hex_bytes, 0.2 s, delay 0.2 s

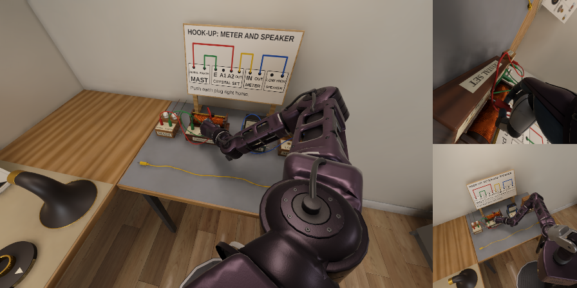R -23 478 529, 13 26 96, -99 0 13, 3, tips 15 28 90, 15 48 91, 5 38 53, -8 37 46, -18 35 42. Base. Head -46 49. Camera 559, 0 75 66, 100 0 0

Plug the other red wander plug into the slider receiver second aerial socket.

81C7F48097FF7E7807FFF800800800800800800800800800800800800800800800800800800800800
